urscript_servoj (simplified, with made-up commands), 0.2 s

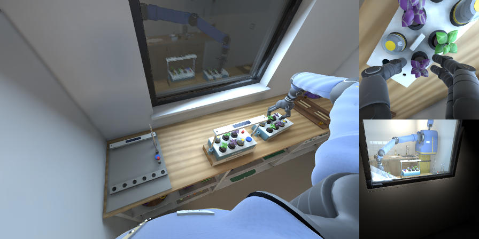R joints 82 62 -117 37 -64 24 21, 688 -977 109, 1 1 -100, 63 78 1, 60, tips 0 -42 177, 15 41 178, -15 41 178. Torso joints 932. Base. Camera 135 -29 886, 66 -14 -74, -21 -98 -1
servoj([1.4298, 1.0781, -2.0356, 0.6509, -1.1200, 0.4146, 0.3682])
rq_move(154)
set_thumb([0.000, -0.042, 0.177])
set_index([0.015, 0.041, 0.178])
set_middle([-0.015, 0.041, 0.178])
set_torso([0.932])
set_base([0.000, 0.000, 0.0000])

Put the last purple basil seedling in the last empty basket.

servoj([1.4339, 1.0756, -2.0394, 0.6528, -1.1281, 0.4080, 0.3688])
rq_move(170)
set_thumb([0.000, -0.037, 0.177])
set_index([0.015, 0.037, 0.178])
set_middle([-0.015, 0.036, 0.178])
set_base([0.000, 0.000, -0.0001])
